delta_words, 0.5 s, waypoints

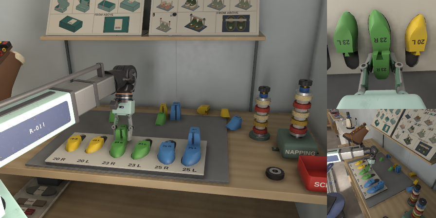R -163 484 961, -6 95 -31, -98 0 20, 39. Base. Camera 532, -1 37 93, 100 2 0

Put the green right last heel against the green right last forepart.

R down 1 open 18
